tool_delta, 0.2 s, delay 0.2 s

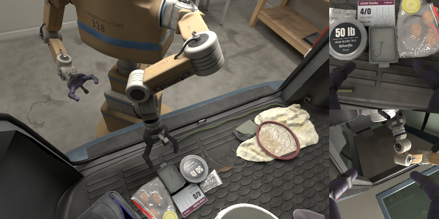R -281 632 528, 62 -34 -71, 66 -27 70, 85, tips 0 -51 146, 0 50 147. L 40 700 272, 28 86 -42, -83 0 -56, 92, tips 0 54 146, 0 -54 147. Camera 800, 5 82 57, 100 -6 0

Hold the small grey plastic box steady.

R500500500500500500501t500499500i500500500 L482494560500500500501t500500500i500500500
